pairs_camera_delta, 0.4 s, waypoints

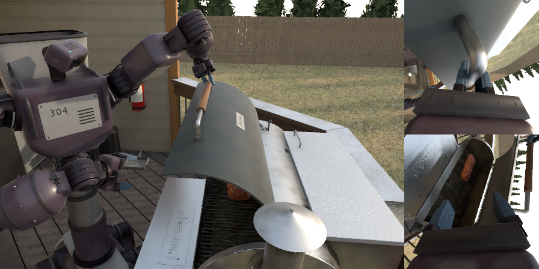R -233 114 901, 44 6 90, 22 -98 -4, 80. L 36 -235 1342, 37 93 -4, 89 -37 -27, 18. Camera 1728, 1 -90 -43

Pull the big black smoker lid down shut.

R: position x=+3 y=+2 z=-1 rotation rx=+0.0 ry=-0.1 rz=+0.1 | L: position x=-56 y=+73 z=+37 rotation rx=-2.1 ry=+5.4 rz=-8.8 grip=-18
